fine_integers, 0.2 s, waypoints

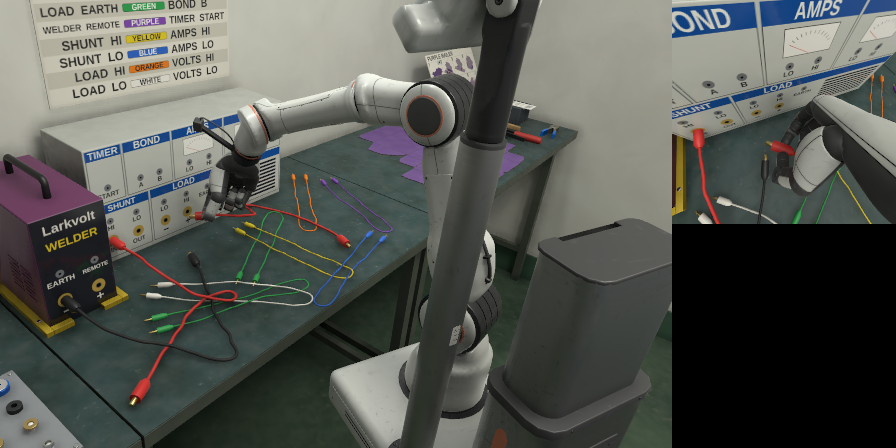R 608 303 92, -14 47 -87, 91 -29 -31, 5, tips 23 46 154, 26 80 157, 9 64 89, -15 61 79, -31 60 72. Base. Camera -485 591 717, 75 -44 -49, -47 -88 8
60773,30322,9201,-21843,-14919,-2039,484,2306,4564,15352,2587,7968,15656,923,6390,8907,-1473,6087,7897,-3117,5956,7192,0,0,0

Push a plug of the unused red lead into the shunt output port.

60204,33101,8654,-23066,-12635,-2140,0,2814,6948,14267,3111,5577,14167,924,6390,8920,-1513,6139,7836,-3028,5916,7239,-4,-5,-2
